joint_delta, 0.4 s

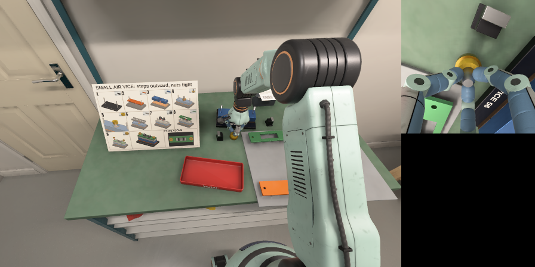R joints 0 43 90 0 43 9, 551 -5 48, -1 -1 -100, 99 -16 -1, 14, tips 0 -15 147, 13 8 147, -13 7 147. Torso joints 315. Base. Head -5 52. Camera 44 203 700, 61 -5 -79, -9 -100 0

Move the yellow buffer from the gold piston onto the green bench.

R500500500500501500530t500484500i513508500m486508500 B500500500
